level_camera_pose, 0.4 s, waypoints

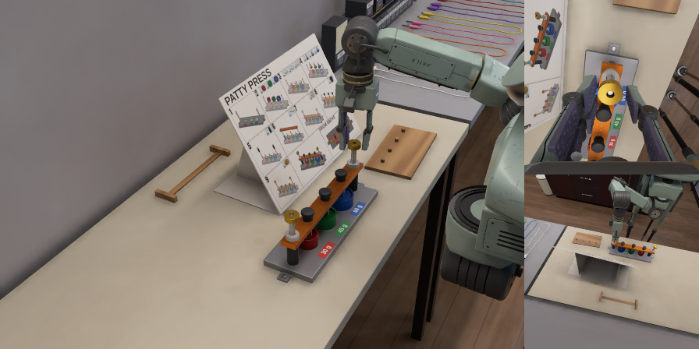R 178 744 1213, 0 100 0, 93 0 -36, 36. Base. Camera 1756, -2 56 83, 100 4 0
R544686553500600500593500464036 B500500500

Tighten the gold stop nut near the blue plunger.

R544686553500600500587500549036
